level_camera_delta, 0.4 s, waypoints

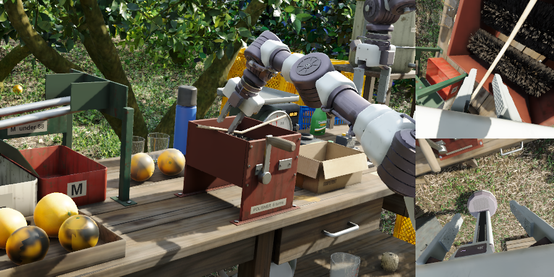R 439 256 1540, 0 100 0, 75 0 66, 104. L 82 397 1696, -37 87 34, 72 49 -49, 34. Camera 1461, 2 25 97, 100 -8 0

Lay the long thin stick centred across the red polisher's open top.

R500500500500500500500 L514434478500500499557
